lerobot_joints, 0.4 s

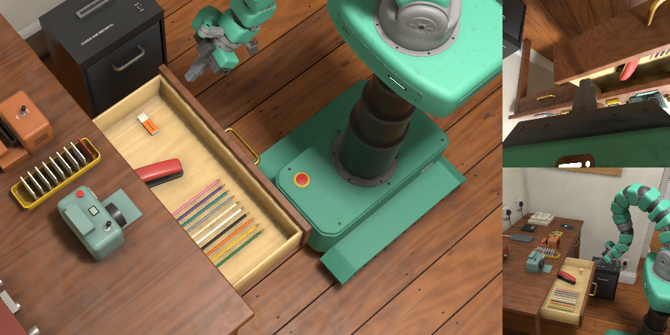R joints 52 20 -14 36 -22 -24 6, 410 -293 130, 65 -14 -75, 22 98 0, 0. Torso joints 370. Camera 1005 488 1838, -30 -28 -91, -76 64 5
{"j1.pos": 52.2, "j2.pos": 19.5, "j3.pos": -13.9, "j4.pos": 36.1, "j5.pos": -22.1, "j6.pos": -23.5, "j7.pos": 6.0, "grip.pos": 0, "t1.pos": 370.5}

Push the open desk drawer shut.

{"j1.pos": 60.9, "j2.pos": 23.5, "j3.pos": -19.6, "j4.pos": 33.9, "j5.pos": -17.3, "j6.pos": -24.2, "j7.pos": 5.2, "grip.pos": 0, "t1.pos": 370.4}
